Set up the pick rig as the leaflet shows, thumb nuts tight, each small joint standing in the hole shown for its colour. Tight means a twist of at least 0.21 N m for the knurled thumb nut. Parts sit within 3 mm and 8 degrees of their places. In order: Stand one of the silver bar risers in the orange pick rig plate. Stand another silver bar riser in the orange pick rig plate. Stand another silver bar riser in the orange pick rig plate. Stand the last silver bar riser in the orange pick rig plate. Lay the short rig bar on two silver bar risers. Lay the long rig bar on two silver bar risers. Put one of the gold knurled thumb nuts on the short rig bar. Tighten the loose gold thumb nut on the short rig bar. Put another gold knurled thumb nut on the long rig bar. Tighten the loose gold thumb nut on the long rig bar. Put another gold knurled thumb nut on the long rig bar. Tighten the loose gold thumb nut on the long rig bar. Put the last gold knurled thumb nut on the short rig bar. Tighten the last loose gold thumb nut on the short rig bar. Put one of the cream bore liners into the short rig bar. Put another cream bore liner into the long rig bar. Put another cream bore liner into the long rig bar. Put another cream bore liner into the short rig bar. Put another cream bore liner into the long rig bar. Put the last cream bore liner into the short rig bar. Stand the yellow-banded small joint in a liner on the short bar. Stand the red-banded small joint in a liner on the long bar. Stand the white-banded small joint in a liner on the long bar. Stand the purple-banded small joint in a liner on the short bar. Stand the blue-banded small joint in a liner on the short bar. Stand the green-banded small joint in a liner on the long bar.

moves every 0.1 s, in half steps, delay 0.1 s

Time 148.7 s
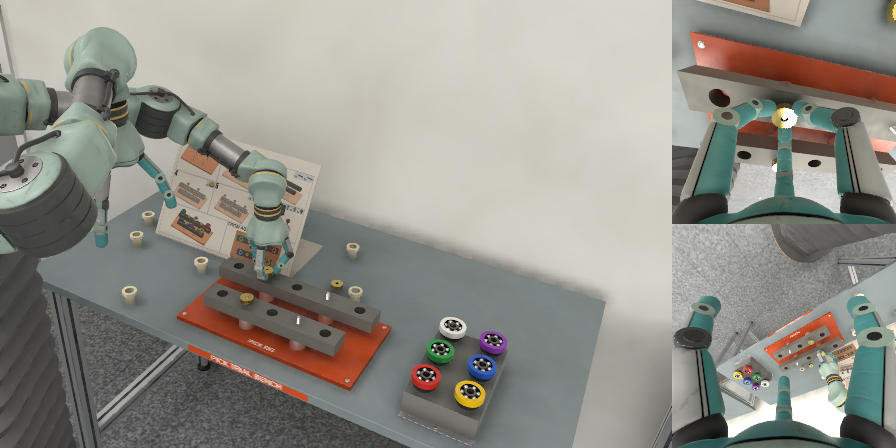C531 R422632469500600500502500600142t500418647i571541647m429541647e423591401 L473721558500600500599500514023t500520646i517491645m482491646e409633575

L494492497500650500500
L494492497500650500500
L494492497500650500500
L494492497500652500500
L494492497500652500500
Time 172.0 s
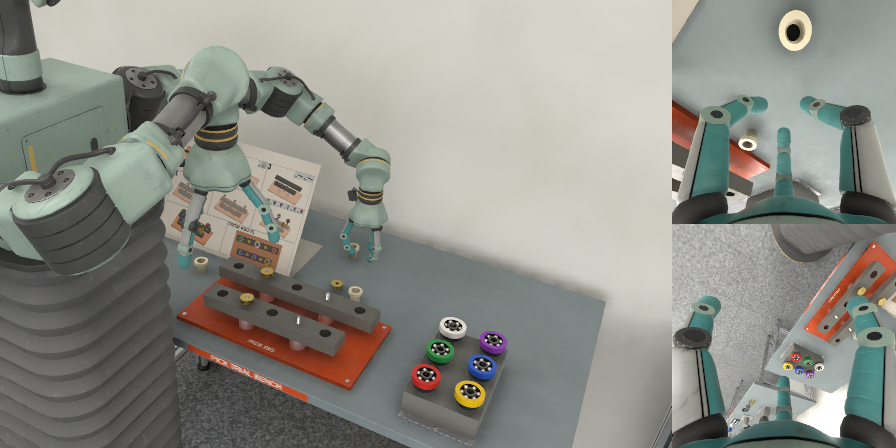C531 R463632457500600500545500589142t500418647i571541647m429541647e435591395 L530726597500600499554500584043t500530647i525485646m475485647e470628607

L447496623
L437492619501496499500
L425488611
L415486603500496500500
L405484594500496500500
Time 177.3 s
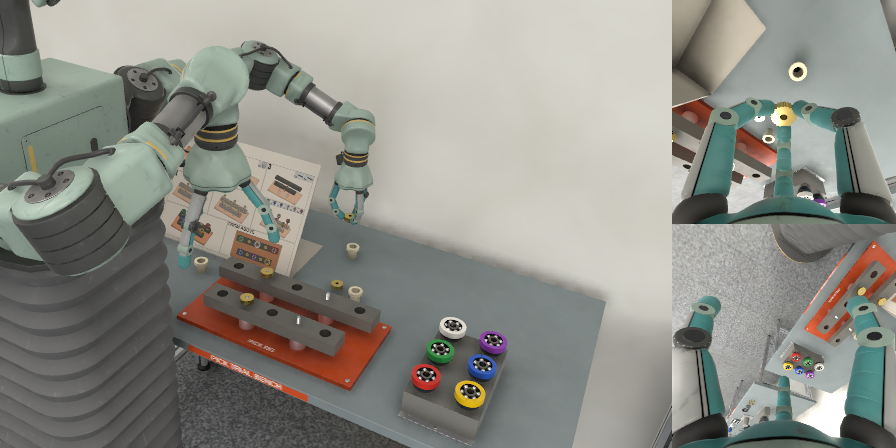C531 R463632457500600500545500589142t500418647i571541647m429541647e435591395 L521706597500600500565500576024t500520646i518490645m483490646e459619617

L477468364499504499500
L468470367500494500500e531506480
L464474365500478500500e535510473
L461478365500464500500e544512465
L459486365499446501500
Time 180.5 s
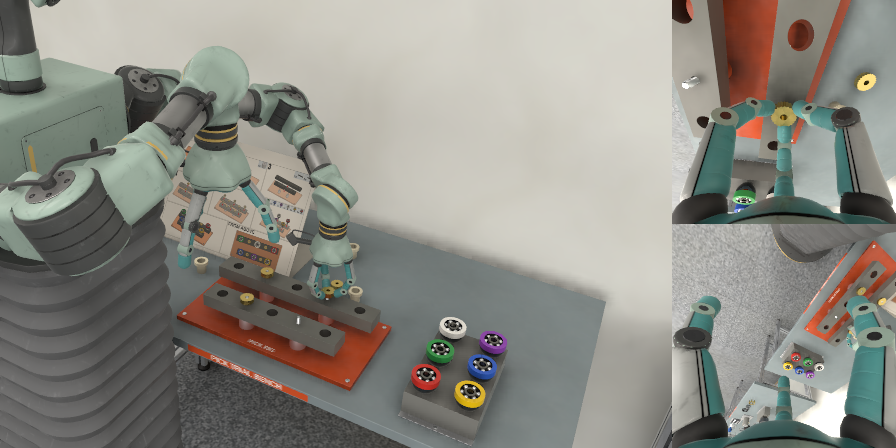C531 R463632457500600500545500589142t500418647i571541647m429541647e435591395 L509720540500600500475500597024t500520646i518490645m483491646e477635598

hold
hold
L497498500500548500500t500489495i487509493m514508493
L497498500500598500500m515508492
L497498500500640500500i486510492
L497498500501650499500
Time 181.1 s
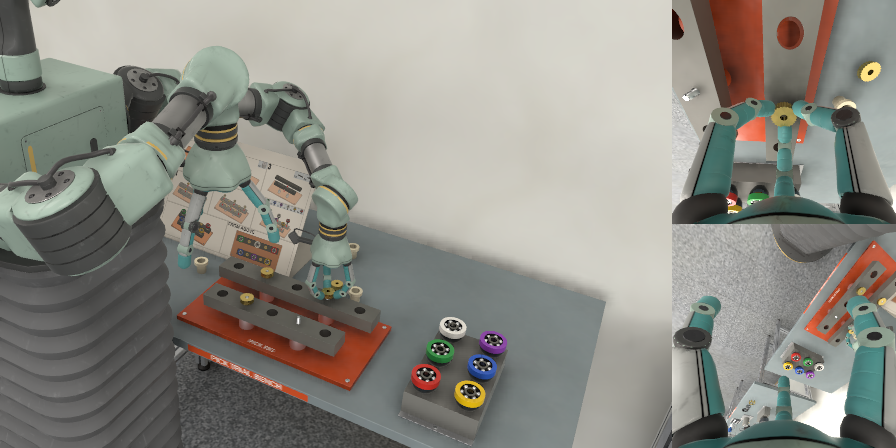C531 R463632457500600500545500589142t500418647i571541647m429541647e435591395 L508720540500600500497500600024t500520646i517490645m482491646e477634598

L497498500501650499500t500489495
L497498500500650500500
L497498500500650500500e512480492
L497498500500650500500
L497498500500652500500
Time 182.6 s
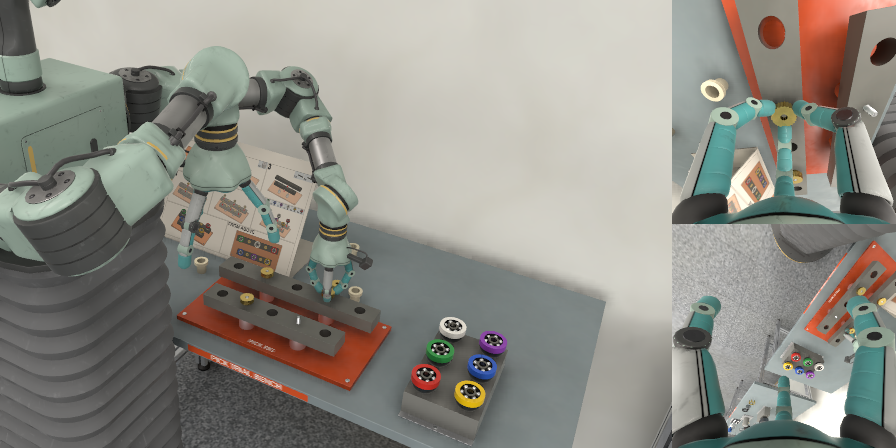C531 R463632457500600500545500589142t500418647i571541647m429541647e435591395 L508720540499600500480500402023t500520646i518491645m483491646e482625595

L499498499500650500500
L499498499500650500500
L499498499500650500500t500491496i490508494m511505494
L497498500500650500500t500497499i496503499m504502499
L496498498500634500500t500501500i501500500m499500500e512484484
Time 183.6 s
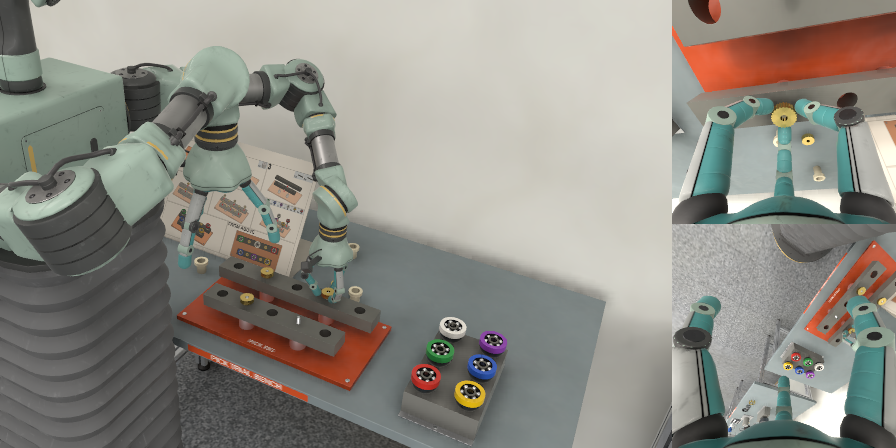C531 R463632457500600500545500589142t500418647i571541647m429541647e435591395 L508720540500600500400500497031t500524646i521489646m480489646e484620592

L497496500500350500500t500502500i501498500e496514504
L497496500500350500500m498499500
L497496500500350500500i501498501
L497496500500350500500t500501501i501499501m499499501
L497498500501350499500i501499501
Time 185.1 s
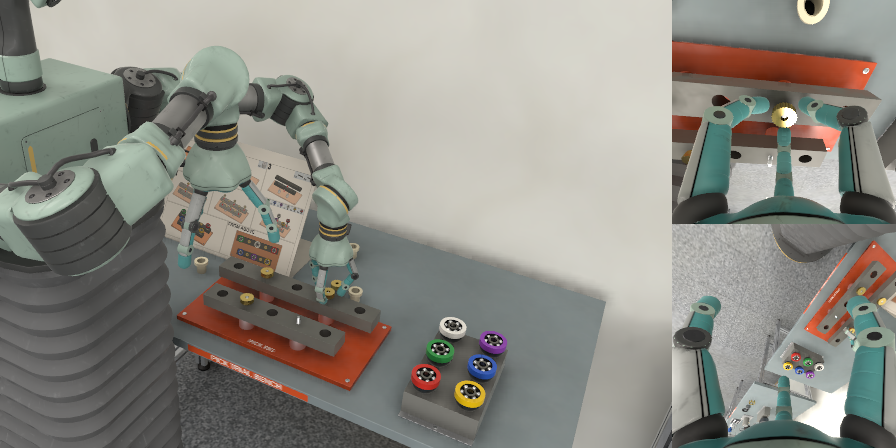C531 R463632457500600500545500589142t500418647i571541647m429541647e435591395 L508720540500600500593500537039t500528647i524486647m476486647e478632597

L497496497500350500500t500495498i495503498m506503498
L499496499500350500500t500496500i497502500m504502500
L497498500500350500500t500495500i496502500m505503500
L497498500500366500500t500497501i497502501m503502501
L497498500500448500500t500495500i496502500m504503500
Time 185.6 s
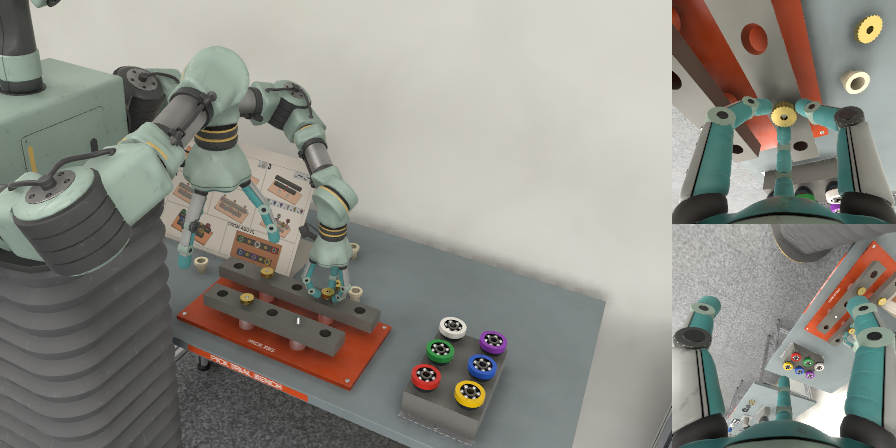C531 R463632457500600500545500589142t500418647i571541647m429541647e435591395 L509720540500600500508500600030t500523647i520488646m480489647e477635598

L497496500500546500500t500499500i496503500m504502500
L497496500501620499500t500495498i495503498m507504497e510484493
L497496500501646499500t500491495i490507494m513507493
L497496500500650500500t500487494i485510491m517509490
L497496500500650500500t500487494i485510491m517509490
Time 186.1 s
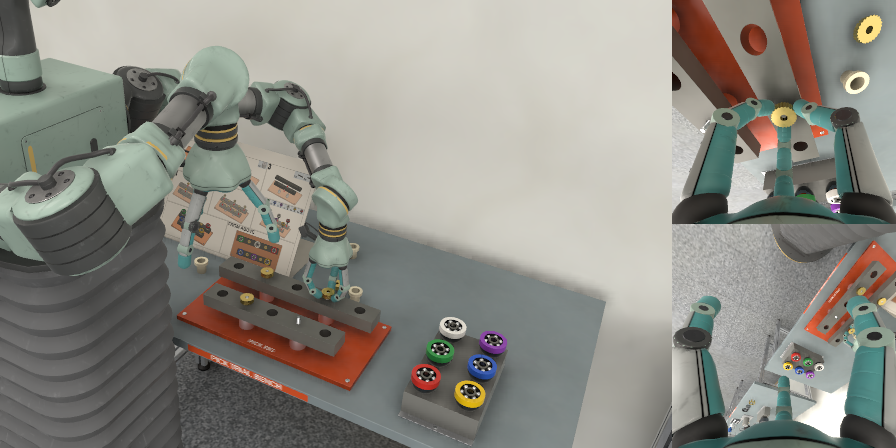C531 R463632457500600500545500589142t500418647i571541647m429541647e435591395 L508720540500600500540500592025t500521646i518489647m482490647e478633598

L497496500500650500500i485510491m517509490
L497494500500652500500t500487494i484510491e510482493
L497494500500652500500
L497494500500652500500
L497494500500650500500
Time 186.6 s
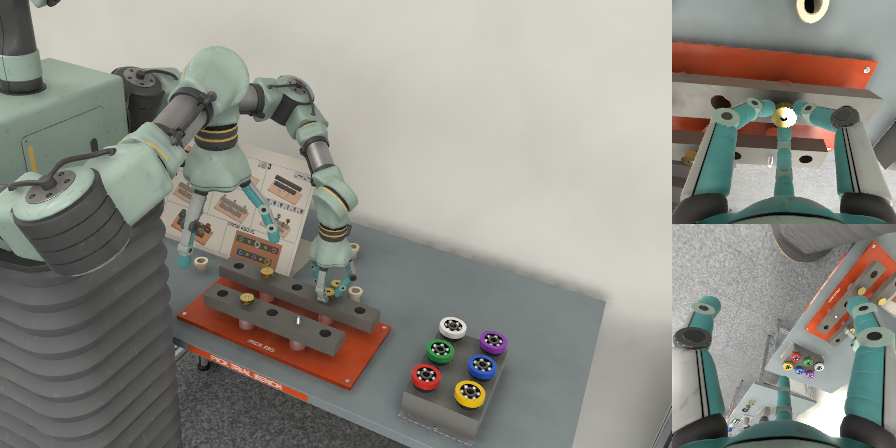C531 R463632457500600500545500589142t500418647i571541647m429541647e435591395 L508720540500600500600500503024t500520646i517490646m483490646e479630597

L497494500500650500500
L497494500500650500500e512482489
L497494500499650499500
L497494500500650500500
L497494500500650500500
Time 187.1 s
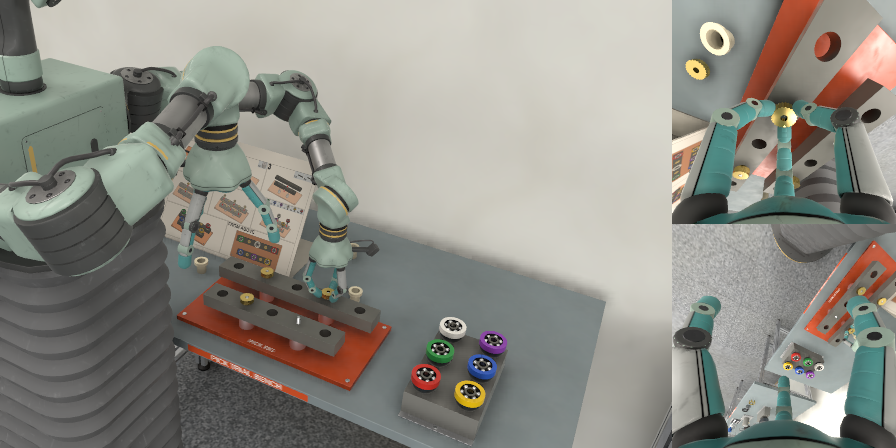C531 R463632457500600500545500589142t500418647i571541647m429541647e435591395 L508720540500600500536500407024t500520646i517490646m483490646e481626596

L497494500500652500500
L497494500500652500500e513480485
L497494500500652500500
L499494499500650500500
L497494500500650500500
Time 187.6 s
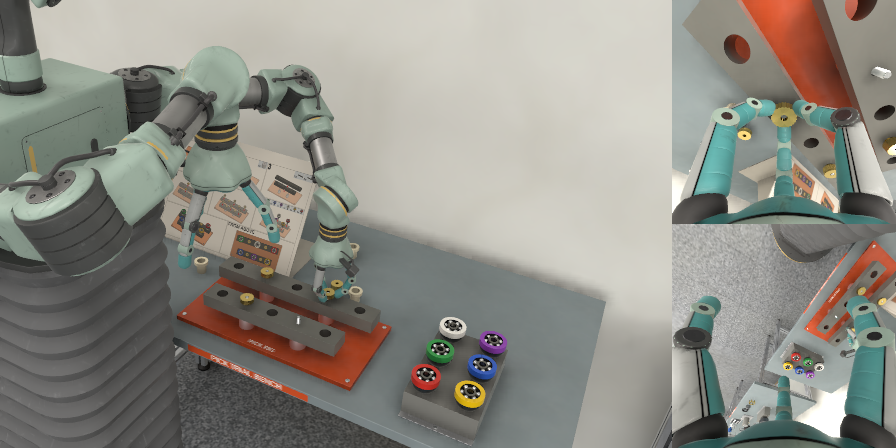C531 R463632457500600500545500589142t500418647i571541647m429541647e435591395 L508720540500600500431500428024t500520646i517490646m483490646e483622594

L497494500500650500500t500490496i488507494m513507494
L497494500500650500500t500497499i496503498m505502498
L497494500500634500500t500501500i501500500m499500500e514478482
L497494500500552500500t500502500i502499500m498499500
L496494498500454500500t500503500i502499500m497498500
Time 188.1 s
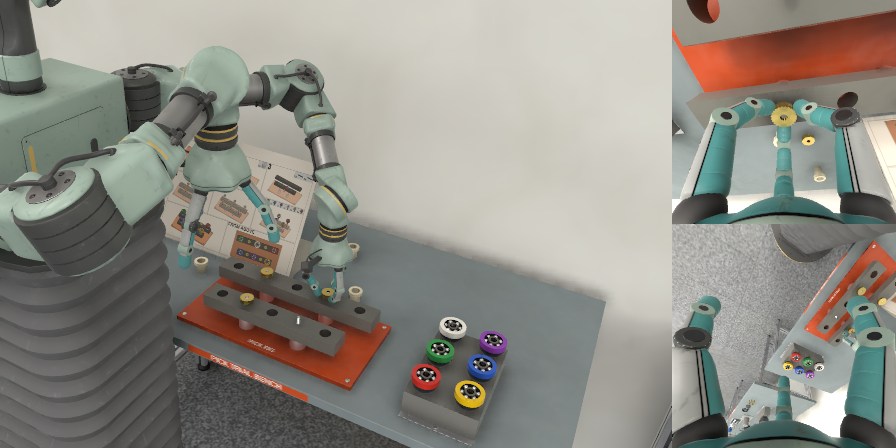C531 R463632457500600500545500589142t500418647i571541647m429541647e435591395 L508720540500600500403500526027t500522647i519489646m482490647e485618592

L496496498500380500500t500504500i503498500m497498500
L497498500500354500500t500505500i504498500m495497500
L497498500500350500500i504498500
L497498500500350500500
L496496498500350500500
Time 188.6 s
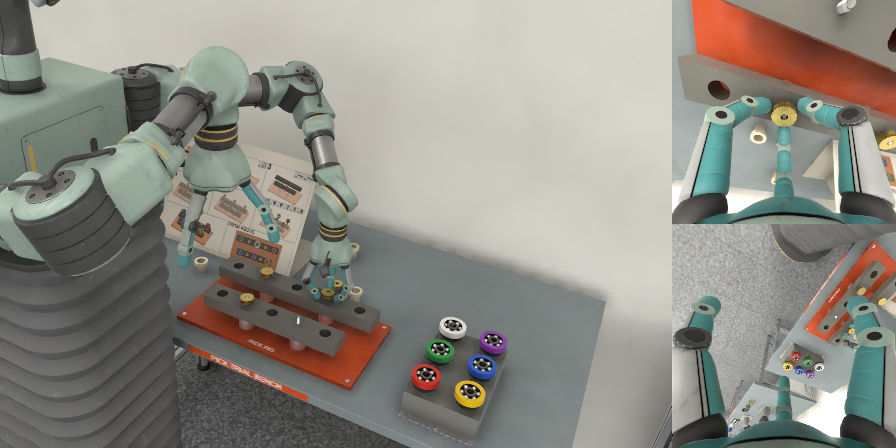C531 R463632457500600500545500589142t500418647i571541647m429541647e435591395 L509720540500600500411500454037t500527647i523487646m477487647e483622593

L497496500501358499500
L496496498500400500500
L497498500500448500500
hold
L497496500
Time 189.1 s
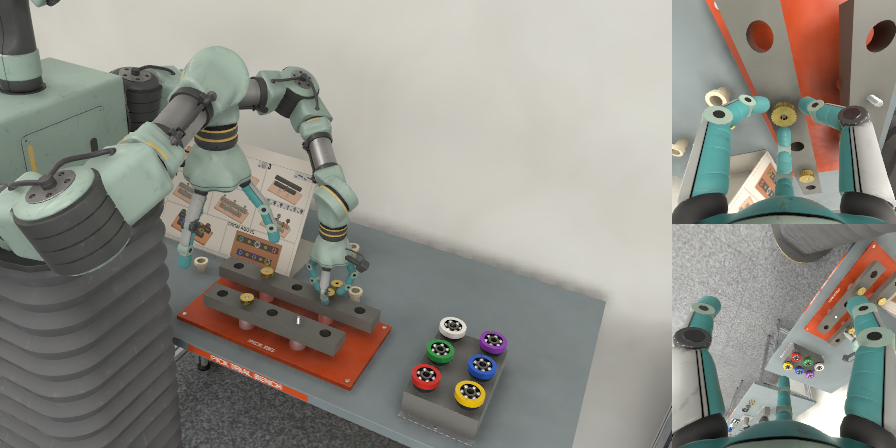C531 R463632457500600500545500589142t500418647i571541647m429541647e435591395 L508720540499600500481500402039t500528647i524486646m476486647e482625595

hold
L496496498501492499500
L497498500501450499500
L497498500500402500500e502508496
L497498500500366500500
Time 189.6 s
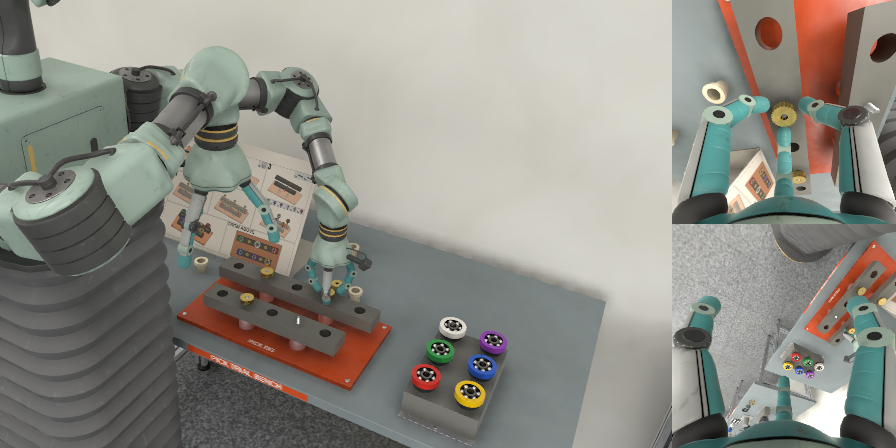C531 R463632457500600500545500589142t500418647i571541647m429541647e435591395 L508720540500600500505500400039t500528647i524486646m476486647e481626595

L499496499500352500500
L496496498500350500500
L497496500500350500500
L497496500501350499500
L497498500501350499500
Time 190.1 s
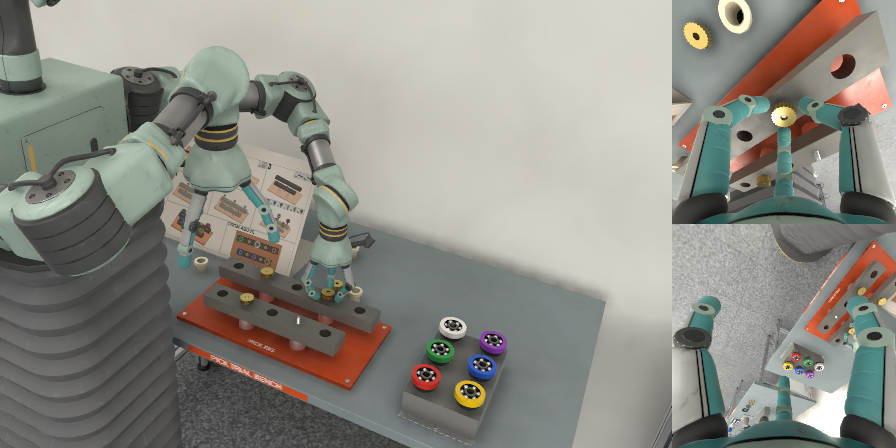C531 R463632457500600500545500589142t500418647i571541647m429541647e435591395 L508720540500600500592500460039t500528647i524486646m476486647e480629597

L496498498501350499500e499512499
L496498498500350500500
L497496497500350500500
L499496499500348500500t500498500i498501500m502501500
L497498500500348500500t500496499i495502499m505503499
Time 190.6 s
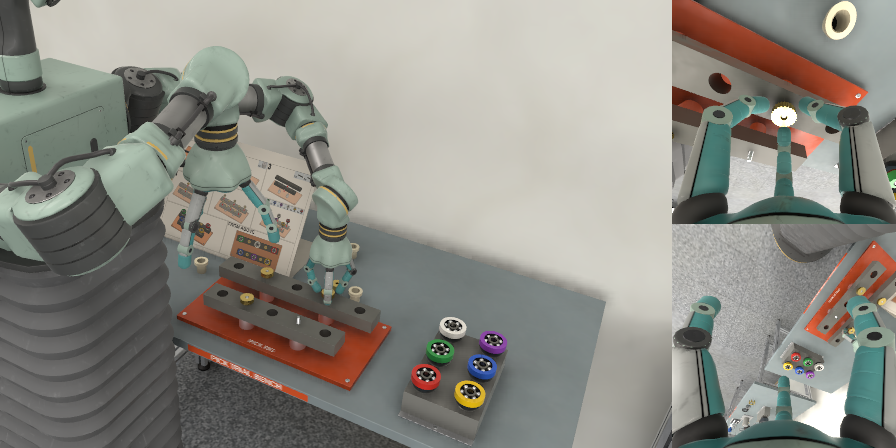C531 R463632457500600500545500589142t500418647i571541647m429541647e435591395 L508720540500600500576500565039t500528647i524487646m476486647e478632597

L497498500500350500500t500497500i498501500m503501500
L497498500500350500500t500495500i496502500m504502500
L497496500500366500500i497502501m504502501e499514496
L496496498500448500500t500496500m504502500
L499496499501546499500t500496500i496502500m504502500
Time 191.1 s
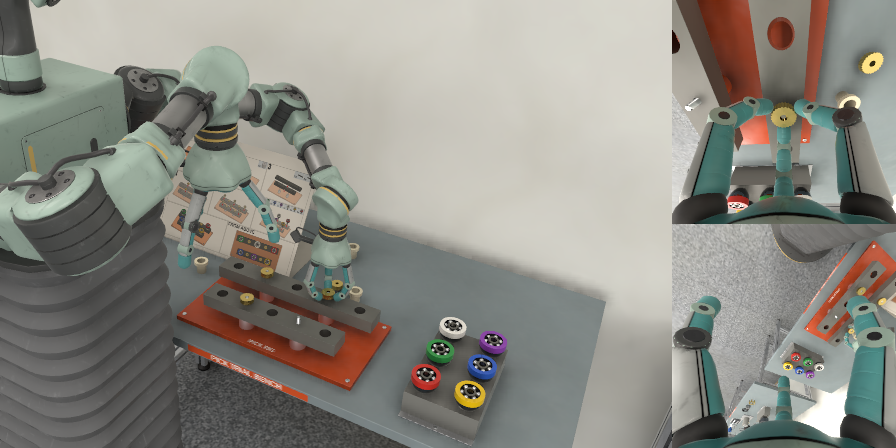C531 R463632457500600500545500589142t500418647i571541647m429541647e435591395 L508720540500600500490500599028t500522646i520489647m481489647e477635598

L499496499500620500500t500497499i496502498m504503498
L497498500500646500500t500492496i490506494m511506494
L497496500500650500500t500488494i484510491m517509491
L497496500499652499500t500487494i484511491m518509491e510482493
L497496500499652499500
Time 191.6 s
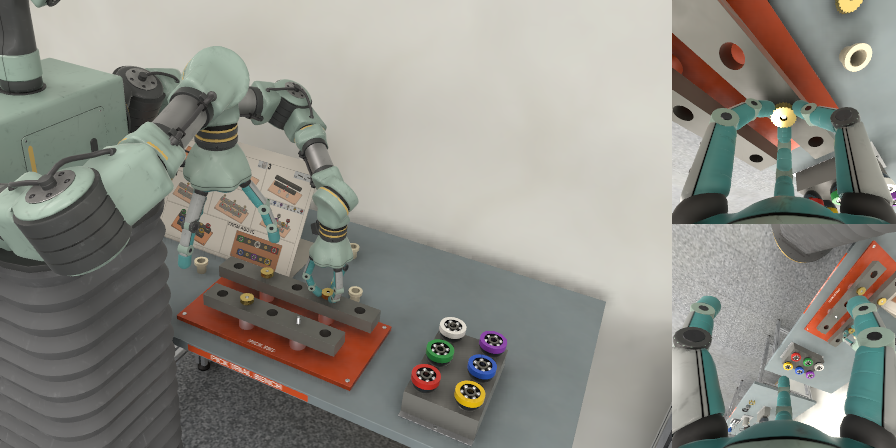C531 R463632457500600500545500589142t500418647i571541647m429541647e435591395 L508720540500600500576500565023t500520646i517489646m483491646e478633597

L497496500500650500500m517508491
L497494500500650500500
L497494500500650500500m518508491
L497496500500650500500e512484489
L497496500500650500500
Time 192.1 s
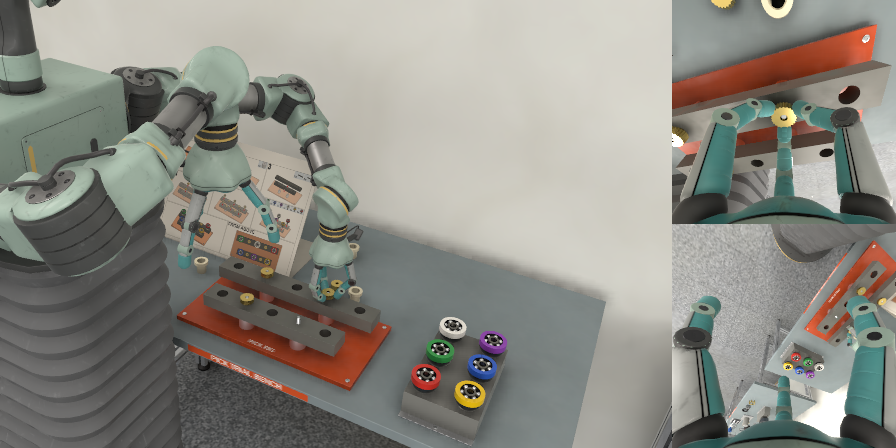C531 R463632457500600500545500589142t500418647i571541647m429541647e435591395 L508720540500600499595500470023t500520646i517490646m483491646e479630597

L497494500500652500500
L497494500500652500500
L497494500499650499500
L497494500499650499500e510480491
L497494500499650499500
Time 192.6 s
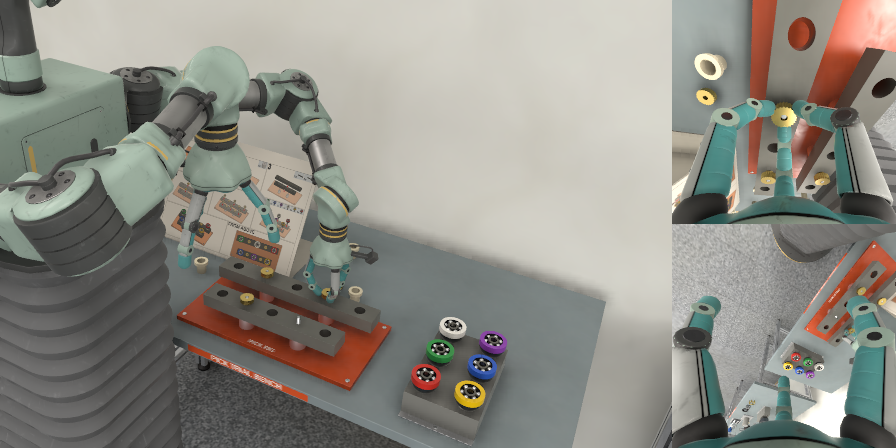C531 R463632457500600500545500589142t500418647i571541647m429541647e435591395 L508720540500600500503500400023t500520646i517490646m483491646e481626595

L497494500500652500500i486511492m518507491
L499494499500650500500
L499494499500650500500
L499494499500650500500
L499494499500652500500t500490496i488508494m513506494e515480481
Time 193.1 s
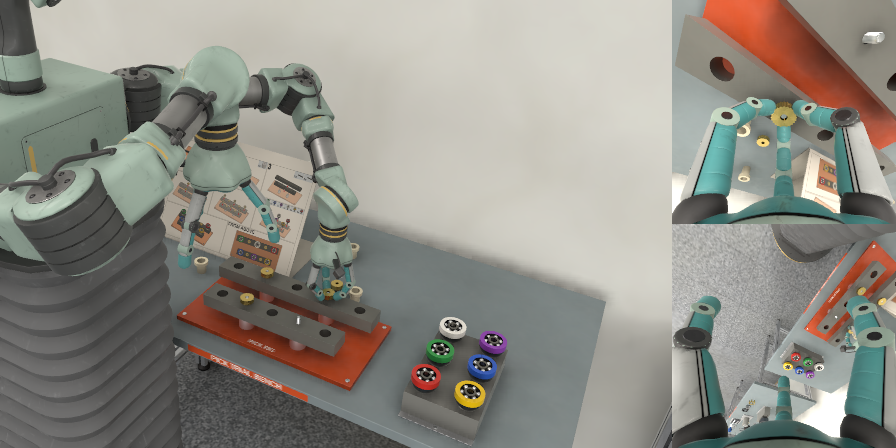C531 R463632457500600500545500589142t500418647i571541647m429541647e435591395 L508720540499600500411499454023t500520646i518491646m484490646e483622593

L497494497500652500500t500497498i496503498m504502498
L496494498499634499500t500501500i501500500m499500500
L496494498499550499500t500502500i502499500m498499500
L496496498500454500500t500503500i503499500m498498500
L497496500501380501500t500504500i504498500m498497500
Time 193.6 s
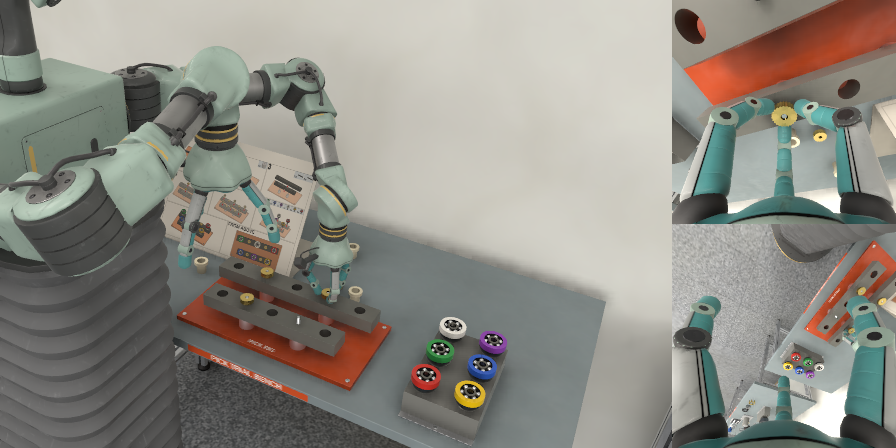C531 R463632457500600500545500589142t500418647i571541647m429541647e435591395 L509720540500600500401500517029t500523646i520490646m481489647e484620592

L497498500501354501500t500505500i504497500m495496500
L497498500501350499500e496516504
L497498500501350499500i502498500m496499500
L497496500501350499500m498500500
L497496500500350500500
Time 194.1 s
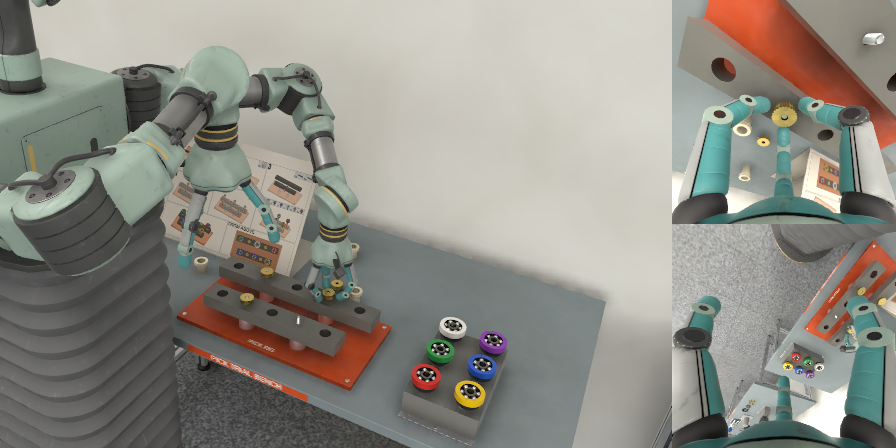C531 R463632457500600500545500589142t500418647i571541647m429541647e435591395 L509720540500600500432500427039t500528646i524487646m476486647e483622593

L496496501500350500500
L497498500499350499500
L496498498500350500500e496512504
L496498498500350500500
L497496500500350500500
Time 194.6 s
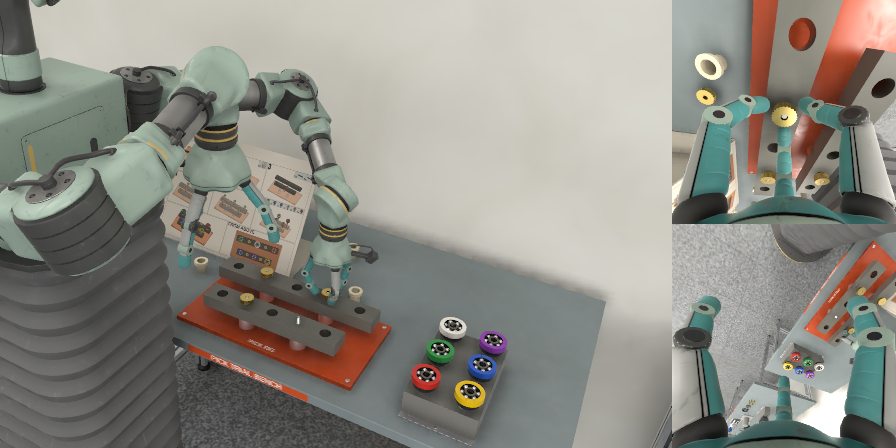C531 R463632457500600500545500589142t500418647i571541647m429541647e435591395 L508720540499600499546500411040t500528646i524486646m476486647e481627596

L497496500501348499500
L497496500501348499500
L496496498500350500500
L497496500500350500500
L496498498500350500500e499512499
